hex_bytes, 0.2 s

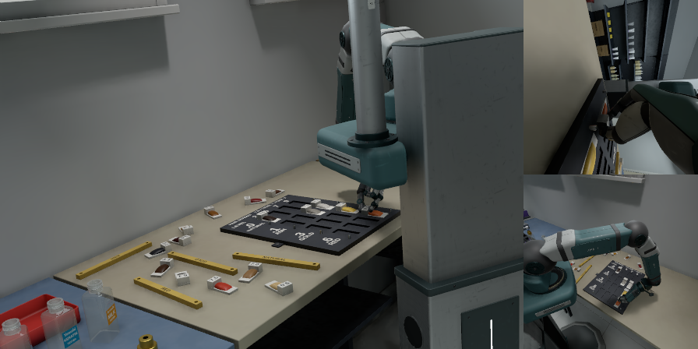R 224 554 1581, -36 74 -57, 71 -17 -68, 5, tips 14 33 124, 15 62 125, 7 44 65. Base. Camera 582, -3 26 96, 99 11 0

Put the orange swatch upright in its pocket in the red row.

800800800800800800FFF8027D780B7F8826806800800800800800800
